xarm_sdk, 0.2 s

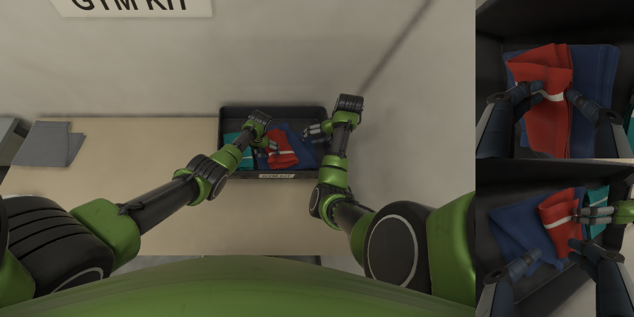R 563 -319 152, 6 53 -85, 9 84 53, 40, tips 0 -29 145, 12 28 147, -12 28 147. L 538 -162 54, -12 -59 -80, -3 81 -59, 34, tips 0 26 145, 12 -25 147, -12 -25 147. Base. Head 0 64. Camera 97 -2 918, 44 0 -90, 0 -100 0
right.set_servo_cartesian([563.2, -319.4, 152.1, 148.0, -0.1, 173.7])
right.set_gripper_position(270)
right.move_thumb(0.0, -29.4, 145.3)
right.move_index(11.5, 27.7, 146.5)
right.move_middle(-11.5, 27.6, 146.7)
left.set_servo_cartesian([537.5, -162.1, 53.8, -143.7, -6.5, 177.3])
left.set_gripper_position(232)
left.move_thumb(0.0, 26.3, 145.2)
left.move_index(11.5, -25.3, 146.5)
left.move_middle(-11.5, -25.2, 146.5)
base.move(0.0, 0.0, 0.0)
head.move(-0.1, 64.0)

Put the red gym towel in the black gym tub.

right.set_servo_cartesian([562.9, -319.2, 152.3, 148.0, -0.1, 173.7])
right.move_thumb(0.0, -29.4, 145.2)
right.move_index(11.5, 27.5, 146.7)
right.move_middle(-11.5, 27.4, 146.6)
left.set_servo_cartesian([536.8, -162.2, 56.7, -143.7, -6.5, 177.3])
left.set_gripper_position(231)
left.move_thumb(0.0, 26.4, 145.2)
left.move_index(11.5, -25.4, 146.5)
left.move_middle(-11.5, -25.4, 146.5)
